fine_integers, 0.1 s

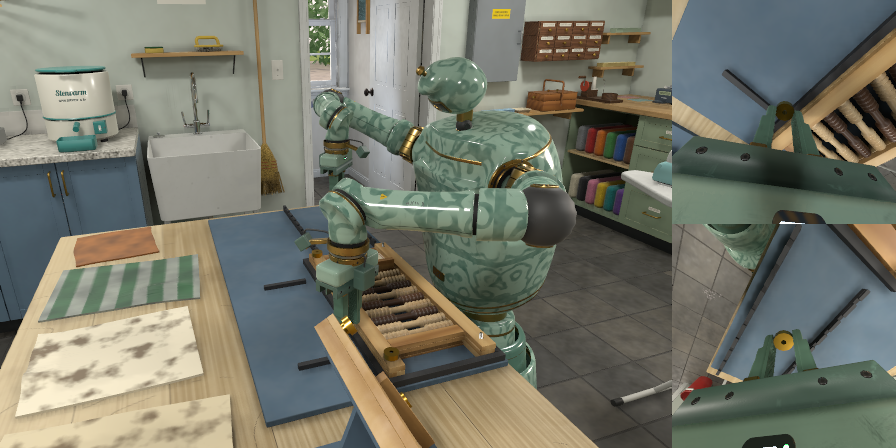R 382 -180 1002, 0 -1 -100, 68 74 0, 25. L 541 337 951, 1 0 -100, -86 -51 0, 23. Base. Camera 793 1029 1420, -30 -88 -37, -95 32 -1
38237,-17989,100248,11392,29219,-105,2452,54067,33736,95147,-27283,15546,-78,2304,0,0,0

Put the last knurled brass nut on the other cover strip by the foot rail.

37445,-13559,99514,6556,30734,37,4,51849,34984,96149,-29252,11646,21,5,-16,-6,-3
